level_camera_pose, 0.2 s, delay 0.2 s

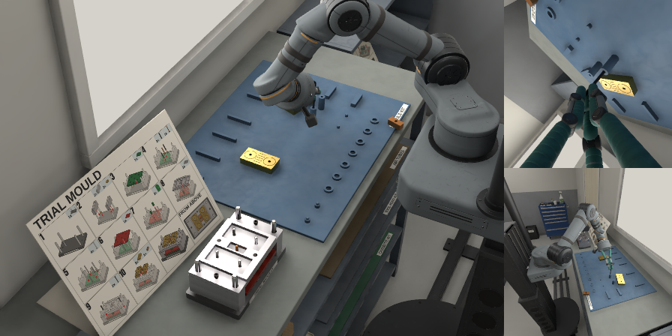R 152 1227 1644, 37 59 71, -26 80 -53, 7. Base. Camera 1331, 0 67 74, 100 1 0
R538807661537559571474580447007 B500500500

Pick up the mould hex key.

R538810661537560571474580446000
